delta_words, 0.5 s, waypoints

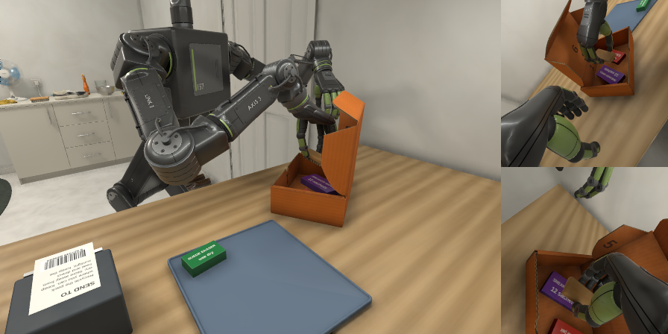R 161 237 682, 5 99 -10, 89 0 46, 30, tips 15 23 124, 21 68 126, 4 68 125, -13 66 122, -28 64 109. L 235 182 891, 0 100 0, -19 0 98, 53, tips 15 -13 125, 21 -81 126, 4 -81 125, -12 -82 121, -27 -84 109. Base. Camera 349, -1 38 93, 100 3 0

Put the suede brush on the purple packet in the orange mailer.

R right 21 down 56 away 12 tipaway 0 close 15t500510498i500494498m500497499r500499500l500500500 L right 0 close 1t500500500i500500500m500500500r500500500l500500500 B500500500
